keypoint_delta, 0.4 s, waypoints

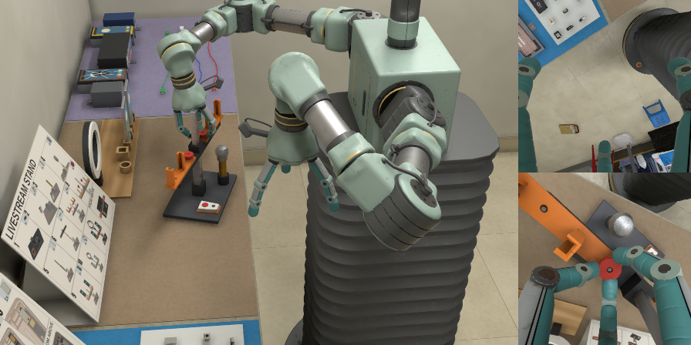R -168 982 1541, 18 98 0, -5 1 -100, 18, tips 0 -14 144, 27 3 147, -5 10 142. L 50 770 1003, 0 100 0, -8 0 100, 142, tips 0 82 147, 71 -41 147, -71 -41 147. Base. Camera 1959, -1 59 81, 100 1 0

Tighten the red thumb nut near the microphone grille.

R501499499502500505501500496t500499500i501501500m499501500 L500500500501499500501500500 B500500500
